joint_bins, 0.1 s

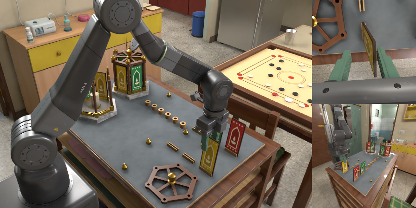R joints 22 44 79 0 57 -111, 535 -258 146, 0 0 -100, 100 0 0, 42. Torso joints 505. Base. Camera -136 -717 830, 57 61 -55, 74 -68 0

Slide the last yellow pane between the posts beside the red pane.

128 128 128 128 128 128 4 128 128 128 128
